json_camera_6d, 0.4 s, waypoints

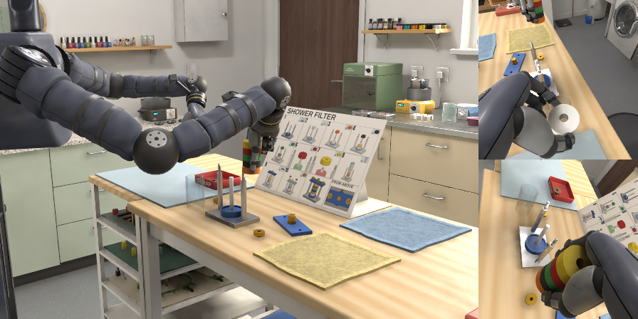R 32 13 1374, -12 97 21, -9 -23 97, 35, tips 17 20 124, 22 71 125, 6 71 125, -10 43 56, -22 42 51. L -166 -52 1679, -41 90 -12, -62 -17 77, 26, tips 15 -18 125, 14 -74 125, 7 -44 63, -10 -42 56, -22 -41 51. Base. Camera 1370, -2 -97 -23
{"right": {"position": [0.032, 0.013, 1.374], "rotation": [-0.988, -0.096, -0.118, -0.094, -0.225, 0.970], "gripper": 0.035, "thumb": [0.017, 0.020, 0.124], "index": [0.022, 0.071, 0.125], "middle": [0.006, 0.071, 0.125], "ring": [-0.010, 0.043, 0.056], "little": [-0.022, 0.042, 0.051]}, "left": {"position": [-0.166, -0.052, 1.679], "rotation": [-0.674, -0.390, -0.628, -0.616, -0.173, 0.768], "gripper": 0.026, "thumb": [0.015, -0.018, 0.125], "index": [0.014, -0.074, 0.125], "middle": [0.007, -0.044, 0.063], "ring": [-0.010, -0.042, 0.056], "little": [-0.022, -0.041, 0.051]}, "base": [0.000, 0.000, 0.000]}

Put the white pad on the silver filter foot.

{"right": {"position": [0.032, 0.013, 1.374], "rotation": [-0.988, -0.096, -0.118, -0.094, -0.225, 0.970], "gripper": 0.021, "thumb": [0.017, 0.061, 0.108], "index": [0.021, 0.048, 0.118], "middle": [0.005, 0.050, 0.116], "ring": [-0.010, 0.043, 0.056], "little": [-0.021, 0.041, 0.051]}, "left": {"position": [-0.063, -0.030, 1.563], "rotation": [-0.674, -0.388, -0.629, -0.617, -0.172, 0.768], "gripper": 0.010, "thumb": [0.016, -0.029, 0.123], "index": [0.016, -0.064, 0.124], "middle": [0.007, -0.045, 0.062], "ring": [-0.011, -0.043, 0.056], "little": [-0.022, -0.042, 0.051]}, "base": [0.000, 0.000, 0.000]}
